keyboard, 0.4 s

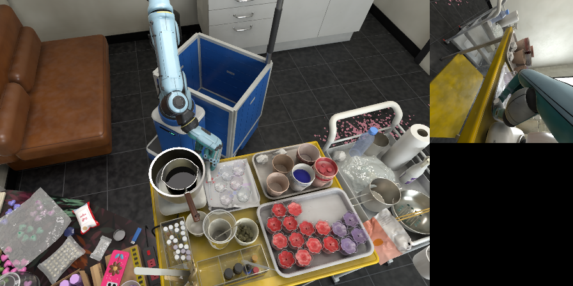R -21 888 497, -5 80 -59, 100 4 -4, 4, tips 18 40 148, 20 70 149, 8 53 77, -12 49 68, -25 48 62. Camera 1784, 0 83 56, 100 0 0

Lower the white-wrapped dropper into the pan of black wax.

> a1 r34 w10 k2 x4 middle 0 1 -1 ring -1 1 -1 little 0 1 0
